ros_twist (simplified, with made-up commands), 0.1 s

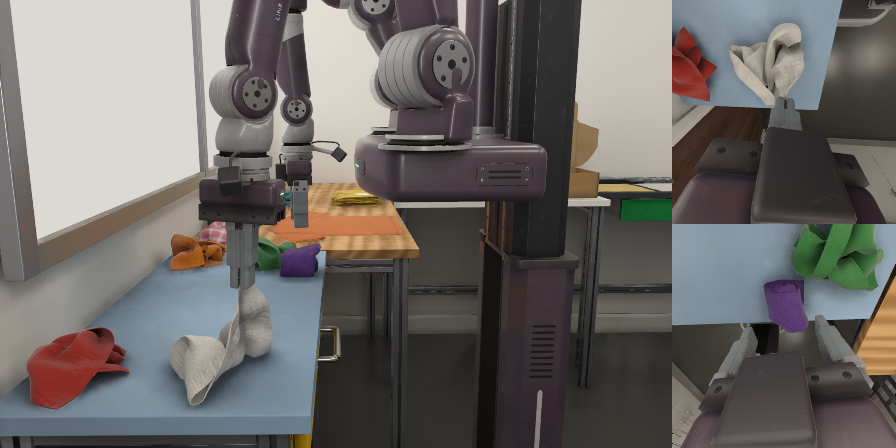R 266 -174 923, -1 0 -100, 15 -99 0, 84. L 304 313 937, 5 -1 -100, -98 18 -5, 2. Base. Camera 183 993 1136, 0 -98 -19, -100 0 -1

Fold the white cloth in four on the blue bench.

right_twist: {linear: {x: 0.001, y: 0.004, z: 0.082}, angular: {x: 0.00, y: 0.00, z: 0.00}}
right_gripper: {position: 0.084}
left_twist: {linear: {x: -0.001, y: 0.000, z: 0.081}, angular: {x: 0.00, y: 0.00, z: 0.00}}
left_gripper: {position: 0.003}
cmd_vel: {linear: {x: 0.000, y: 0.000}, angular: {z: 0.00}}
